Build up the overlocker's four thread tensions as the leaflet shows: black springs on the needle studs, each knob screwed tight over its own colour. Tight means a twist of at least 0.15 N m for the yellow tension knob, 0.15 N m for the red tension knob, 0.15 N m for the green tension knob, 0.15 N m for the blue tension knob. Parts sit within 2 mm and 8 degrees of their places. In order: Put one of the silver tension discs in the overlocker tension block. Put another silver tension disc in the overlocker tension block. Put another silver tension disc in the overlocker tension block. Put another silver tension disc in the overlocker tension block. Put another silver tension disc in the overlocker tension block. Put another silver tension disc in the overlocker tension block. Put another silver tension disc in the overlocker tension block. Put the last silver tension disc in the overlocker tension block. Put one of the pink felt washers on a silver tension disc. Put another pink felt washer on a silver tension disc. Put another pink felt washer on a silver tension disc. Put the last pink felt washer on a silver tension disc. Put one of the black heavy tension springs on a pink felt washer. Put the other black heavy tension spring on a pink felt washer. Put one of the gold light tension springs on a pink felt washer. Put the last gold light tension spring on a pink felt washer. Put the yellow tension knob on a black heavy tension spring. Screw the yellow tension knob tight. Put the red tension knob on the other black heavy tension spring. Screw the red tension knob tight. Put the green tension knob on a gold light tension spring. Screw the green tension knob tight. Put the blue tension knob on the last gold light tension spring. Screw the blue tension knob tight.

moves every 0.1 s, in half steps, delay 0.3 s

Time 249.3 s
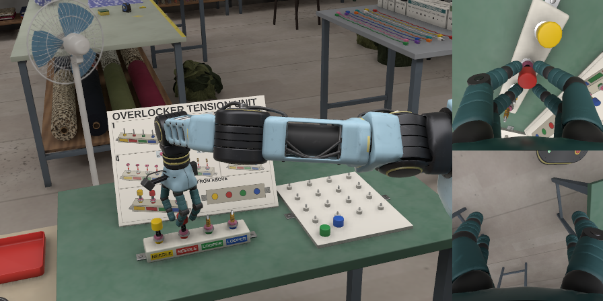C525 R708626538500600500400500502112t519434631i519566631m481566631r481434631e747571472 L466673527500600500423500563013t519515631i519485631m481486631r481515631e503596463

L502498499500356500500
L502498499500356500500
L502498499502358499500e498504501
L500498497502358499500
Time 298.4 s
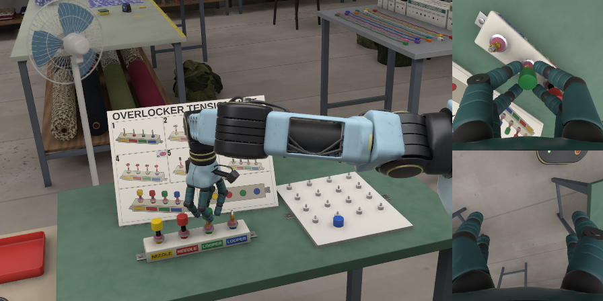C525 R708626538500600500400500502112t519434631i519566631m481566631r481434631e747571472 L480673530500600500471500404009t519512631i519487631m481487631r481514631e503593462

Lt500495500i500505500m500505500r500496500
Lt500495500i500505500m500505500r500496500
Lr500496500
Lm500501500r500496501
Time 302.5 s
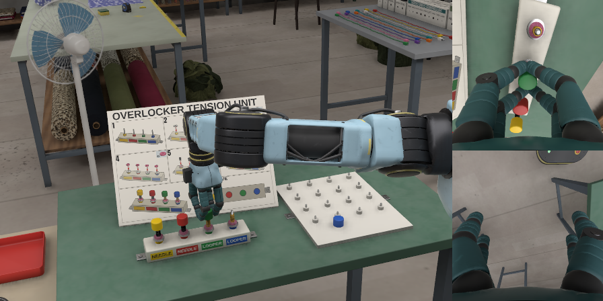C525 R708626538500600500400500502112t519434631i519566631m481566631r481434631e747571472 L480673530500600500544500410000t519505631i519493632m481496631r481508631e503596460

L500498497500382500500t500509500i500493499m500491500r500507500
L500498497500366500500i500492500m500491500r500507501e500502497
L502498496500360500500
L502498499500358500500
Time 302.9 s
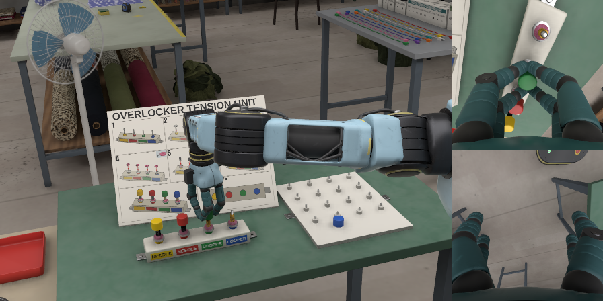C525 R708626538500600500400500502112t519434631i519566631m481566631r481434631e747571472 L480673530500600500570500428000t519508630i519493630m481493630r481508630e503596461

L502498499500358500500t500501500
L502498499501358502500
L500498497501358502500
L502498496500356500500
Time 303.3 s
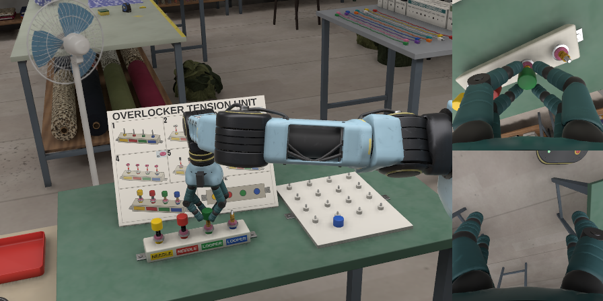C525 R708626537500600500400500502112t519434631i519566631m481566631r481434631e747571472 L480673530501600500600499506012t519514631i519486631m481485631r481514631e503596461

L500498497500356500500e500500500
L502498499500356500500
L502500499500358500500
L502500499500358500500
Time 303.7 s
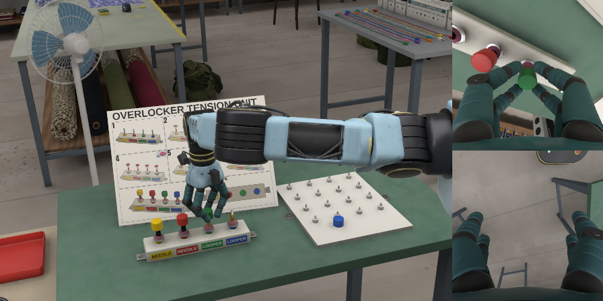C525 R708626538500600500400500502112t519434631i519566631m481566631r481434631e747571472 L480673530500600500560500580013t519514631i519485631m481485631r481514631e503595461

L502498499500358500500
L500498497500358500500e500500500
L500498497500358500500
L500498497500358500500
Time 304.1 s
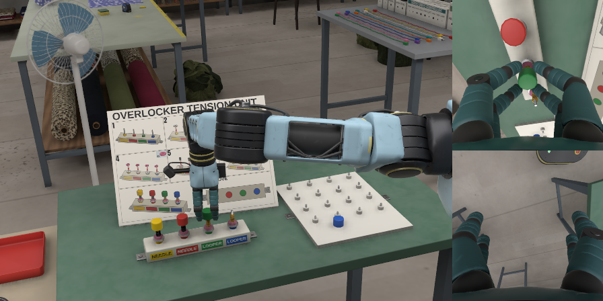C525 R708626538500600500400500502112t519434631i519566631m481566631r481434631e747571472 L480673530500600500466500594013t519514631i519485631m481485631r481514631e503594461

L502498499499358498500
L502498499499358498500
L502498499500356500500e500500500
L500498497500356500500
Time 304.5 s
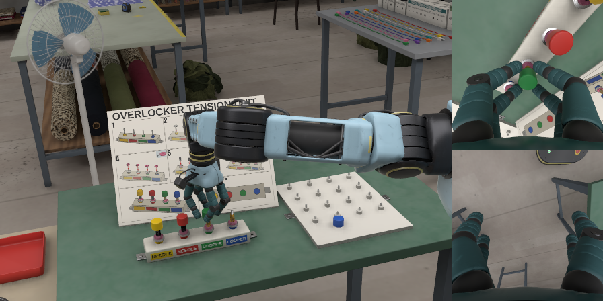C525 R708626537500600500400500502112t519434631i519566631m481566631r481434631e747571472 L480673530500600500406500534013t519514631i519485631m481485631r481514631e503594461

L500498497500358500500
L500500497500358500500
L503500498500358500500
L502498499500362500500t500495500i500504500m500504500r500495500e500500500
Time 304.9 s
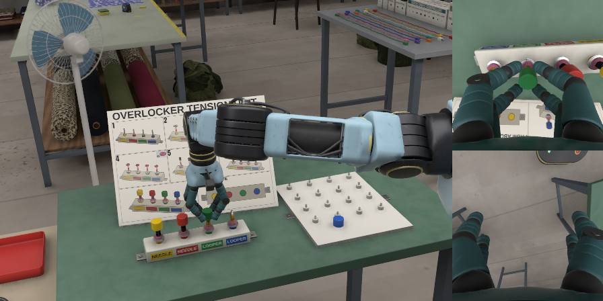C525 R708626538500600500400500502112t519434631i519566631m481566631r481434631e747571472 L480673530500600500414500450013t519514631i519485631m481485631r481514631e503594461

L502498499502386499500
L502498499502418499500i500504500m500504500r500495500
L500498497500454500500t500495500i500505500m500504500r500495500
L502498499500480500500t500495500m500504500r500495500
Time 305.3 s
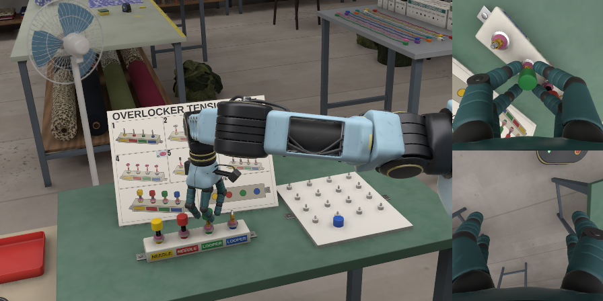C525 R708626538500600500400500502112t519434631i519566631m481566631r481434631e747571472 L480673530500600500478500402007t519511631i519488631m481487631r481511631e503593462

Lt500495500i500505500m500504500r500495500
Li500505500m500504500
Lm500504500
L500498497500508500500t500496498i500505497m500504498r500494497
